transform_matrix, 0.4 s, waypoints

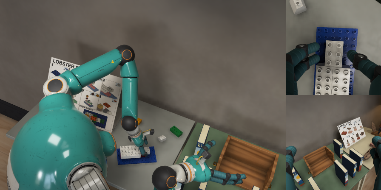R 427 -381 536, 98 7 -21, 6 -100 -4, 126, tips 0 -75 146, 12 74 147, -12 74 147. L 396 94 56, 38 0 -93, -27 -96 -11, 47, tips 0 32 145, 12 -31 147, -12 -31 146. Base. Camera -138 -876 1439, 34 65 -68, 91 -41 6
right matrix: 0.213 0.060 0.975 0.427 -0.029 -0.997 0.067 -0.381 0.977 -0.043 -0.210 0.536; gripper: 0.126; thumb: 0.000 -0.075 0.146; index: 0.012 0.074 0.147; middle: -0.012 0.074 0.147
left matrix: 0.885 -0.274 0.375 0.396 -0.296 -0.955 -0.001 0.094 0.359 -0.110 -0.927 0.056; gripper: 0.047; thumb: 0.000 0.032 0.145; index: 0.012 -0.031 0.147; middle: -0.012 -0.031 0.146
base: 0.000 0.000 0.000

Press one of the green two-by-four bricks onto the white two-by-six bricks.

right matrix: 0.214 0.060 0.975 0.428 -0.029 -0.997 0.067 -0.381 0.977 -0.043 -0.211 0.536
left matrix: 0.838 -0.144 0.527 0.451 -0.107 -0.989 -0.100 0.113 0.535 0.027 -0.844 0.084; gripper: 0.084; thumb: 0.000 0.051 0.145; index: 0.012 -0.050 0.147; middle: -0.012 -0.050 0.146
